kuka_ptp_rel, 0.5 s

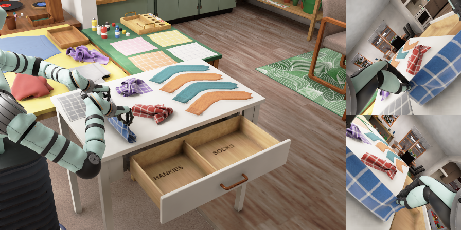R joints 42 35 -45 115 38 -99 92, 531 -107 943, 25 1 -97, 97 2 25, 0, tips 13 34 104, 18 41 105, 4 40 105. L joints 53 39 -57 114 44 -103 107, 526 92 942, 25 0 -97, -97 -1 -25, 0, tips 12 -32 105, 15 -42 105, 5 -38 53. Torso joints 288. Base. Camera -6 -1325 1853, 45 71 -55, 85 -52 2

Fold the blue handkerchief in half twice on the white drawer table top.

R: PTP_REL {A1 -7.11, A2 0.78, A3 -5.26, A4 4.89, A5 -18.62, A6 5.17, A7 3.79}
L: PTP_REL {A1 -5.97, A2 0.17, A3 -5.85, A4 4.80, A5 -17.31, A6 0.06, A7 5.86}
